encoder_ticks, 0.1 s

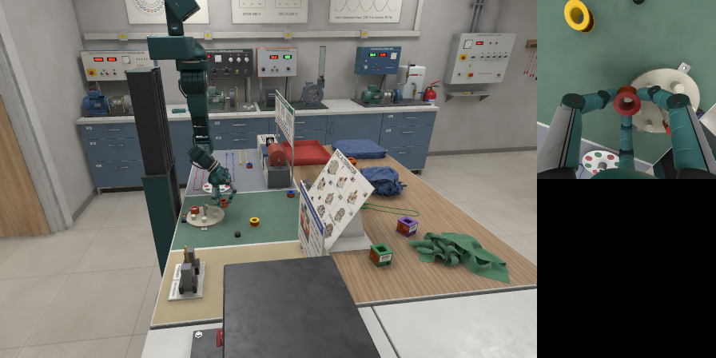R joints 91 -26 135 46 -98 105, 171 -159 85, 10 -6 -99, -99 8 -10, 33, tips 0 -24 152, 23 13 152, -21 12 152. Torso joints 792. Base. Camera 238 -1368 752, 10 90 -42, 99 -11 -1
3080,1752,3585,2572,929,3237,33,0,-24,152,23,13,152,-21,12,152,792,0,0,2048

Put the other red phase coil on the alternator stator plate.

3205,1771,3552,2581,880,3160,19,0,-4,142,-3,0,138,5,-5,137,792,0,0,2048
